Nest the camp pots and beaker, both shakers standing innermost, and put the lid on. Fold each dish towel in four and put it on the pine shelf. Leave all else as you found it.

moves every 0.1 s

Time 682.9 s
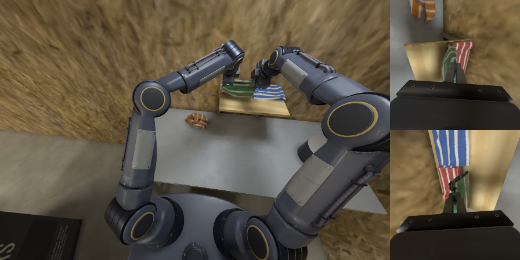C551 R573590401496579561490561421007e576537287 L544590405520579558510439579004e471554322 E508552

R499504494 L498504495
R499503494 L498503495500500500500
R499504495499500500500 L499504494
R498504495 L498504495499500500500
R498504495 L498504495
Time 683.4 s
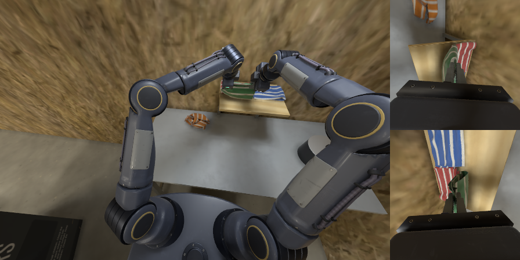C551 R573593399496579561490560421007e576536285 L544593403519579558510440579004e469553322 E508552

R499503495 L498504495
R499504495 L499504494
R499504495 L499504495
R499504495499500500500 L499503495499500500500
R499503495 L498504495
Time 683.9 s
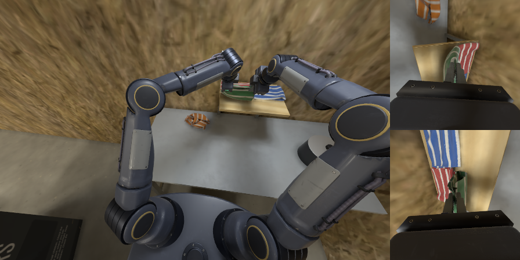C551 R573595397496580560490560420007e576536284 L543595401520580557510440580004e468552322 E508552

R499504495 L498504495
R498504495 L498504495
R499504495 L499504495
R499504496 L499504496
R499505496499500500500 L499505496
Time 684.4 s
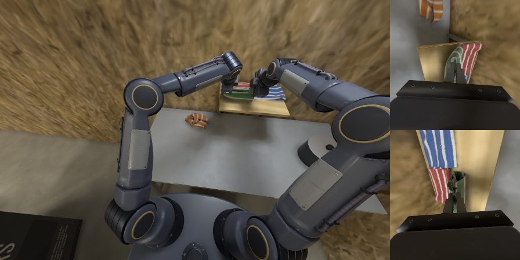C551 R573598395496580560490559420007e577535283 L543598399520580557510441580004e467551321 E508552

R499505496 L498505496
R499504496 L498504496500500501500
R499504496 L499504496
R499505495 L499504496499500500500
R499505496 L499505496
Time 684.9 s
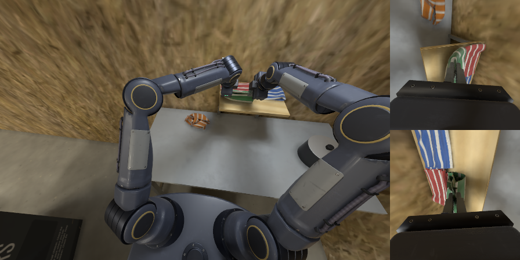C551 R572601394496581559490559420007e577535282 L543601397519581556510442580004e466551321 E508552

R499504496 L498504496
R499504496 L499505496
R499504496 L499504497
R499504497499500500500 L499505497
R499505497 L498505496
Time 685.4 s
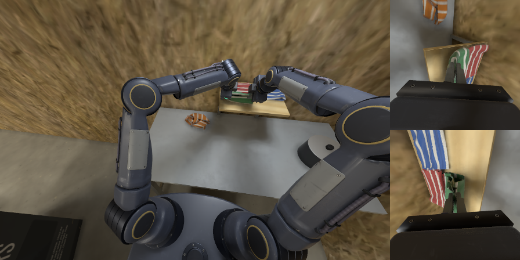C551 R572603392496581559490558419007e577535282 L543603396519581556510442581004e465551321 E508552

R498505496 L498505496
R499505496 L499504496
R499504496 L499505496
R499504496 L499505497
R499504496 L499504497499500500500
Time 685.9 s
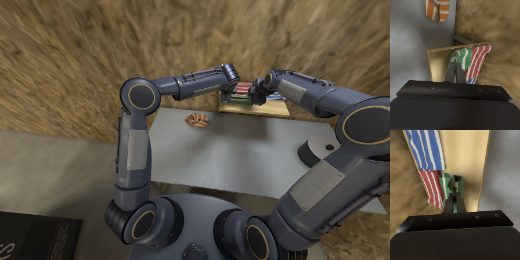C551 R572606391495581558490558419007e577535282 L542606395519581556510442581004e465550321 E508552

R499505497 L499505496
R499505497 L499505496
R499505497 L499505497
R499505497 L499504497
R499505497 L499505497
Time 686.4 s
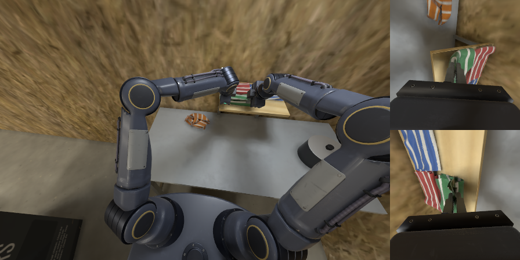C551 R572609390495581558490558419007e578535282 L542609394519581555510443581004e465550321 E508552

R499505497 L499505497
R499505497 L499505497e498504504
R499505497 L499505498e498504504
R499505497 L498506498
R499504498 L498505498
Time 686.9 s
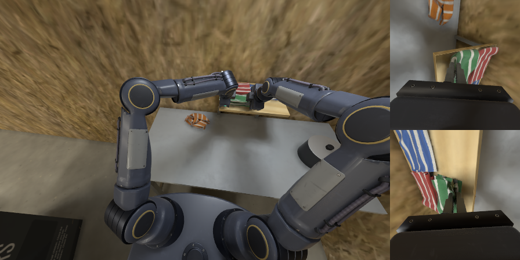C551 R572612389495581558490558419007e578535282 L542612393519581555510443581004e464551322 E508552

R499504498 L499503498
L499502499
hold
hold
hold
R499500498 L499499498
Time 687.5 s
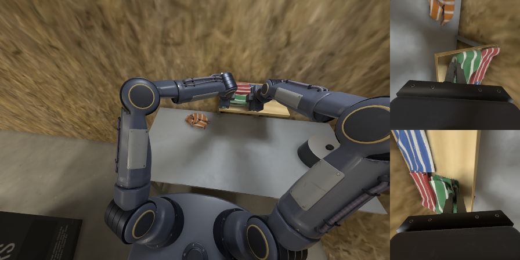C551 R572613389495581558490558419007e578535282 L542613393519581555510443581004e464551322 E508552

R499500497 L499499497
R499500496 L499500496
R499499495499501501500 L499500495
R499499495 L499500495
R499499495500500500505 L499499495500501500510
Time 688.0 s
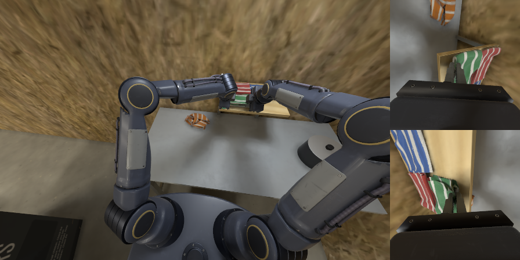C551 R572614387495582558489557419007e578535281 L542614391519581555510443581004e464551321 E508552

R499499496 L499499495500501500505
R499498496500500500508 L498498496500500500511
R499498496 L499498496
R498498496500500500503 L499498496500500500504
R498498494 L499497493
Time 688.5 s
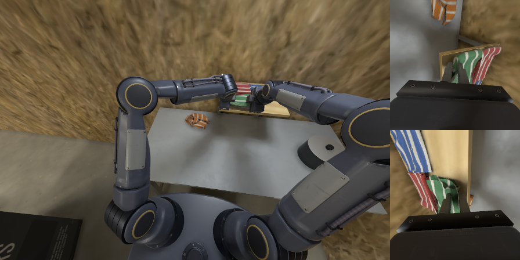C551 R571613386495582558489557419018e578534280 L542613390519581555511443581018e463550320 E508552

R498497491 L498497491
R498497489 L498497489
R498497488500500500504 L497498489500500500504
R498496488 L497497488
R498495487500500500503 L497495487
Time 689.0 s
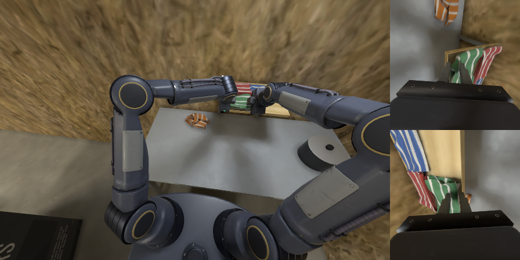C551 R571612381495581558489557419022e578533275 L541612385520581555510443581022e461547318 E508552

R497492485 L498491485
R497488484 L498488484500500500505
R497485483 L498486483
R497486484500500500503 L497486483
R498489488 L498489487
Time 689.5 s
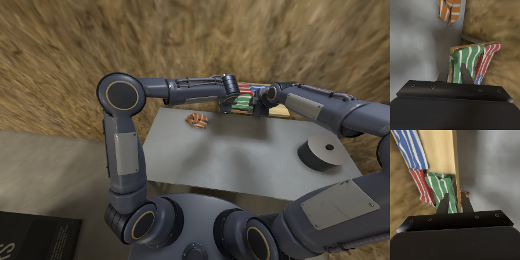C551 R570607374495581558489557419028e579530267 L540607377520581555510443581027e459543313 E508552

R498493492 L498492492
R498497496
hold
hold
R499499497 L497499498501501502500
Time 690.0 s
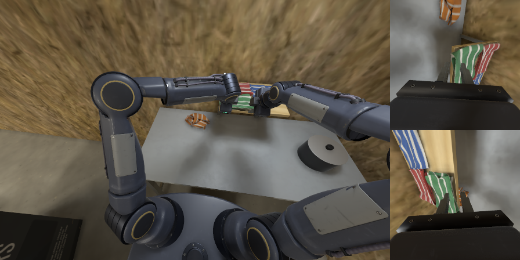C551 R570605372495581558489557419028e580530264 L540605376519581555510443581027e458542312 E508552

R499500494500499501500 L494499498502503504500
R499502490500499502500 L489500497503506507500
R500503486501498503500 L484501496504508509500
R500505482501497504500 L480501495504509512500
R500505481501497504500 L478501495505510513500
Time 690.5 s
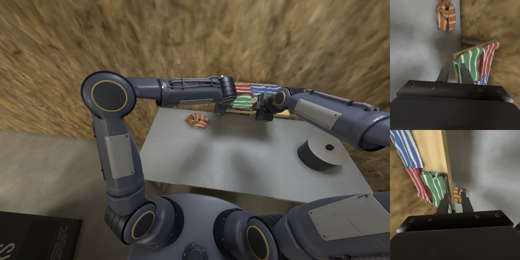C551 R570607366489581558489557419028e582530260 L533606374514581557530441575027e456540310 E508552

R499505481500497504500 L478501495505510513500
R499505481500497504500 L478501496505511514500
R499505480501497504500 L479501496505511514500
R499506480501497505500 L478501495505511514500
R500505480501497505500 L478501495505510513500
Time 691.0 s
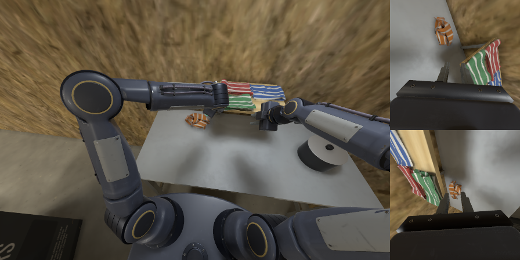C551 R570610357481579558489557419028e584530252 L524606372507578562554445563027e451538306 E508552

R499505481500497504500 L478501495505511513500
R499505481500497504500 L479501496505511514500
R497507483500498505500 L479501495505511514500
R496508485500499507500 L479501495505510513500
R494510488499500508500 L479502496505511513500e489498493
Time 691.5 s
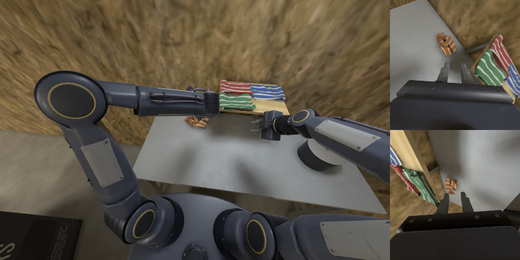C551 R569614348471576558486556418028e584530247 L512607370501573569579457544027e446535301 E508552

R493511490499501509500 L480505499504511514500
R492512492498502509500 L481510502504510514500
R492512492498503509500 L483517507504510514500
R491512492498502509500 L486523511503510514500
R492512492499502509500 L486527514503510515500
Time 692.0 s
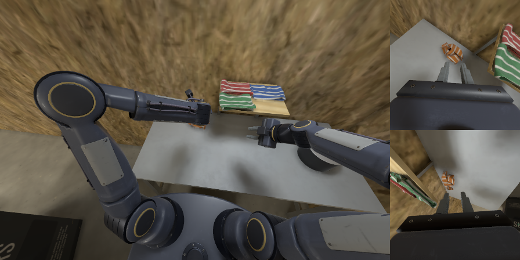C551 R565620345461573556475551417028e585530249 L504615374496568573594477526027e444536302 E508552

R492511492499502509500 L487527514503510515500
R492511491498503509500 L487527514503510514500
R491512491498502510500 L486528514502511514500
R491512492498502509500 L487528514502511514500
R492511492499502509500 L488527514503510514500
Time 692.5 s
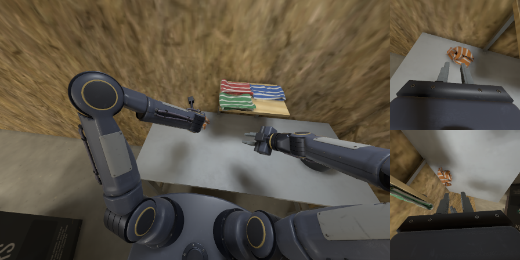C551 R561626341452567556464543417028e586531253 L497630382493564577600502507027e447541310 E508552

R492511492499502509500 L487527514503510515500
R492511492498502509500 L486527514503510515500
R491511492498502509500 L487527514503510514500
R492511492498502509500 L488527514503510514500e504519521
R492512492499502509500 L488527515503511514500
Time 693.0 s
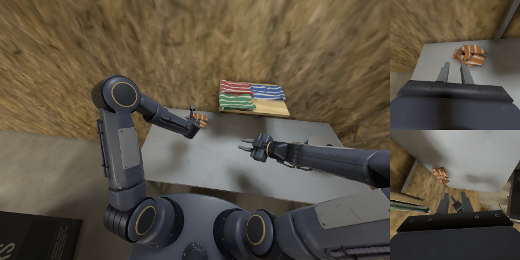C551 R557633337443560556454534418028e589532259 L491644389492558581596527490027e451549320 E508552

R492511492499503509500 L487527515503510514500
R492512491498503510500e506506519 L487527514503510514500
R492510492498502509500 L489525513502509513500
R493509494499501507500 L492521512502506509500
R495507494499501506500 L495515510501504505500
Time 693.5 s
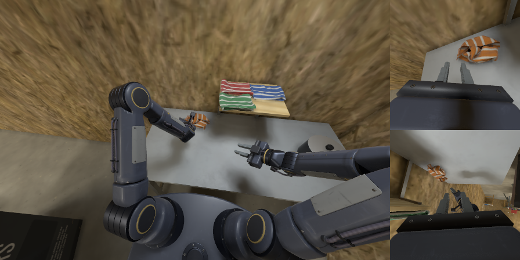C551 R554638334437553557447524419028e592535267 L486657397492553584585547478027e453559329 E508552

R495507494499501506500e521512502 L496513509501503503500
R495507495499501505500e534518491 L496511509501502502500
R496507495499501505500e542524484 L498512509
R496506495499501505500e542527483 L499512511
R495505495499502506500e542531482 L498513512
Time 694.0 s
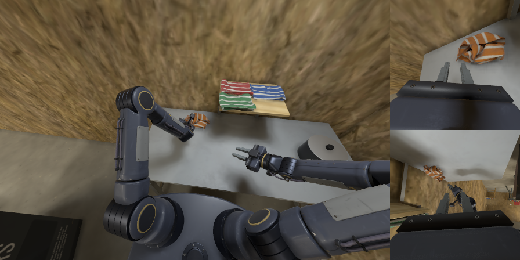C551 R552642331433548557443517420028e608545263 L485664402493552585584550477027e454565333 E508552

R494507494499502507500e545539481 L498515514
R493509493499502508500e546548479 L498519516500500500500
R493510492499502509500e542552480 L498520518
R493510492499502509500e534551482 L498518517
R493510492499502509500e527548485 L498513512
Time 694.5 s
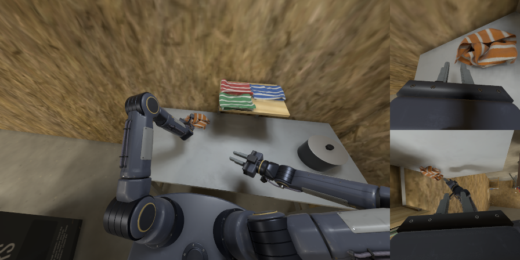C551 R549647328429539559438506421028e629568253 L484673411493552585584550477027e455574338 E508552

R493509493499502508500e521544487 L499508507
R494507495499501506500e515534490 L499503503
R496504496499501504500
hold
R498500498
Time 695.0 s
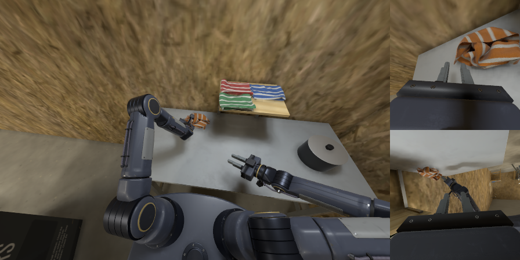C551 R547650326427534560436500423028e635583248 L484675412493552585584550477027e455577339 E508552

hold
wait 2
L499500501
L498501503
L498503504
L499503504
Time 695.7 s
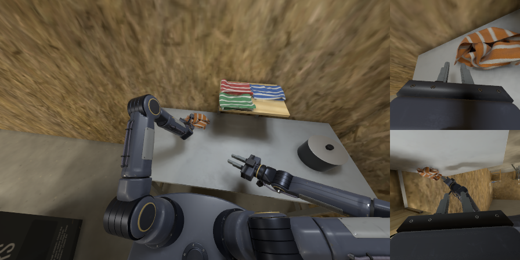C551 R547650326427534560437500423028e635583249 L483675413493552585584550477027e455578339 E508552

L499503503
L499503504
L498503504
L498503504
L498502504
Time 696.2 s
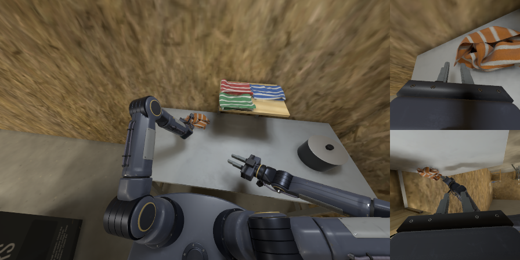C551 R547650326427534560437500423028e635583248 L483677416493552585584550477027e456580340 E508552

L499503504
L499503504
L499503504
L499502504
L499502504499500500500
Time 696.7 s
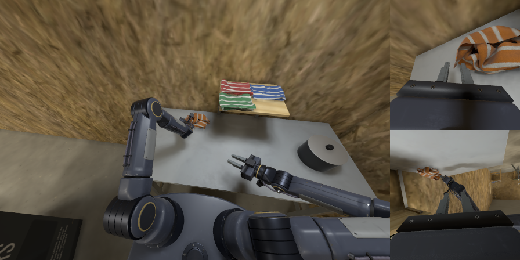C551 R547650326427534560437500423028e635583248 L483679418493552585584550476027e456582341 E508552

L498502504
L499502504
L499503504
L499503504
L498503504
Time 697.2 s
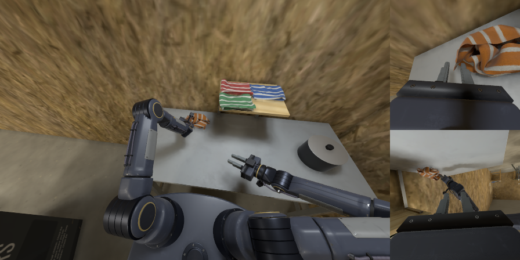C551 R547650326427534560437500423028e635583248 L483681421493553584584550476027e456584341 E508552

L498503504
L499502504
L499502504
L499503504
L498503504
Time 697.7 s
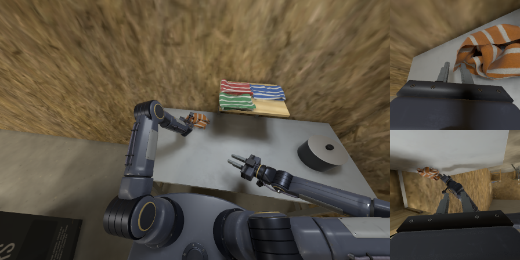C551 R547650326427534560437500423028e635583248 L482683424493553584584549476027e457586342 E508552

L499503504
L499502504
L499502504
hold
hold
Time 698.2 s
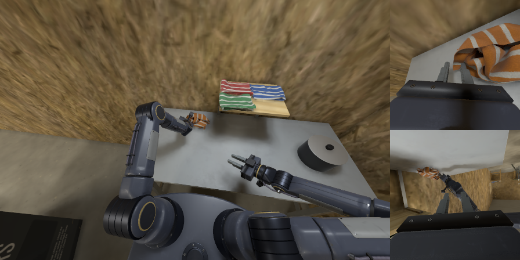C551 R547650326427534560437500423028e635583248 L482684426493553584584549476027e457588343 E508552

hold
L499499499500500500497
hold
hold
L499500500500500500495
L499500500500500500489
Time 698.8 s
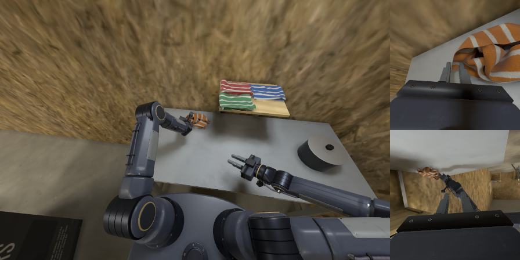C551 R547650326427534560437500423028e635583248 L482684426493553584583550476019e457588343 E508552

hold
L499500499501500499495
hold
L499501499500500500495
hold
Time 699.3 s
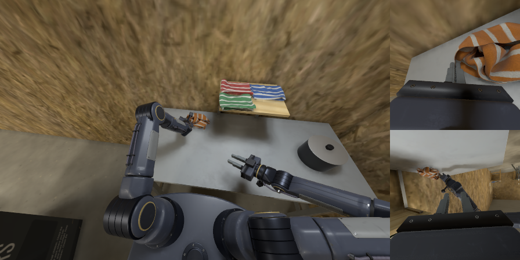C551 R547650326427534560437500423028e635583248 L482685426493553585584549476002e457589343 E508552

L499500500
hold
hold
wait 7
L500495499
L500488499
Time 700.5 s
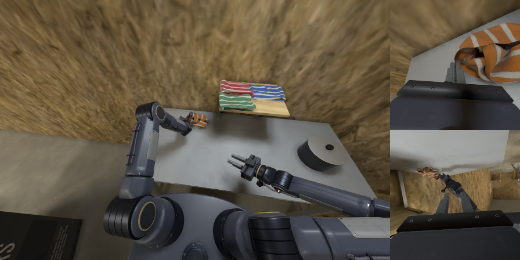C551 R547650326427534560437500423028e635583248 L482684426493553585584549476002e457589343 E508552

L500475498e496481495
L501465498500500499500e495474492
L502458497500499498500e497468489
L502459497499497497500e499468487
L500465496497495495500
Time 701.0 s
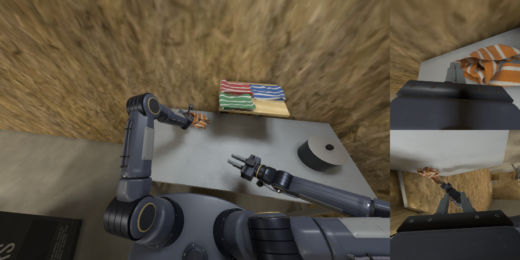C551 R547650326427534560437500423028e635583249 L483666425492554584586546478002e456575338 E508552

L500470495495492492500
L500474494493491489500
L501475494493490488500
L500476494493489487500
L501477494492489487500
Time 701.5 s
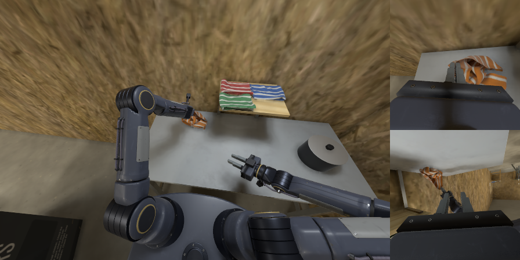C551 R547650326427534560437500423028e635583249 L483653423490565576596527490002e455563332 E508552

L501477494492489488500
L501477493493489488500
L501477493493489488500
L501477493493489487500
L501477494492489487500
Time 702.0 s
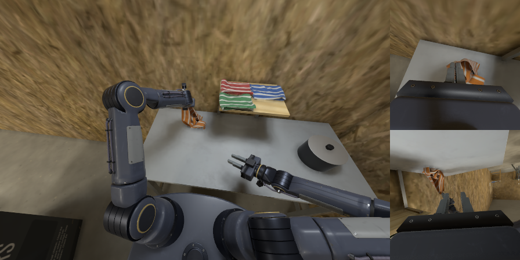C551 R547650326427534560437500423028e635583249 L484642420492576565600505506002e450557327 E508552

L501477493492489487500
L502476493493489488500
L501475491493489489500
L501472488493488489500
L501472486493487490500
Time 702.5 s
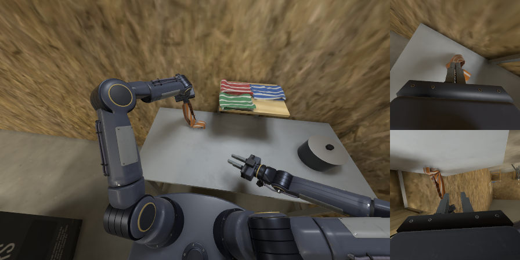C551 R547650326427534560437500423028e635583248 L486629415497584554595486527002e444554324 E508552

L501470484494486491500
L501470483494485492500
L501470483494486492500
L501470483493485491500
L500470483493485491500
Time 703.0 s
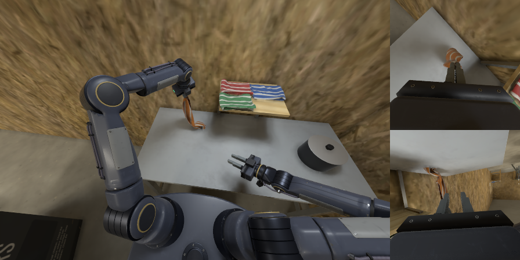C551 R547650326427534560437500423028e635583249 L486614407498590543582477552002e443548319 E508552

L501470483493486491500
L501470483494486492500
L501469482494486492500
L501470482493485492500
L502470480493485492500
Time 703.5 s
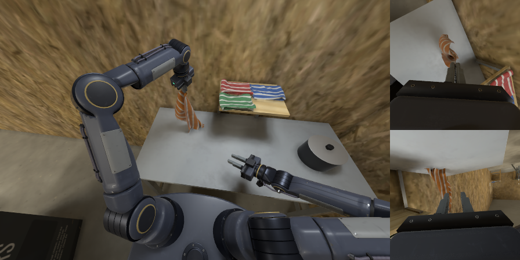C551 R547650326427534560437500423028e635583249 L488599399502595533562473573002e443544314 E508552

L504472477492485494500
L506473473491485496500
L507475471491485498500
L507475469491485499500
L508476468490485499500
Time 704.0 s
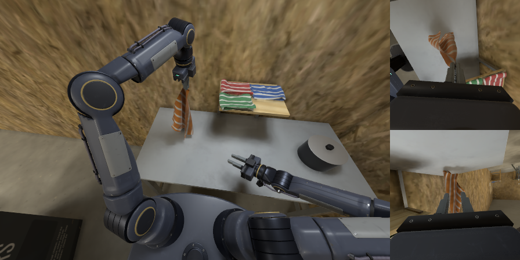C551 R547650326427534560437500423028e635583249 L491587386501598520541481589002e447541310 E508552

L508476468490485499500
L509476467490485499500
L508476468490486499500
L509479469492487499500
L510482469493489499500
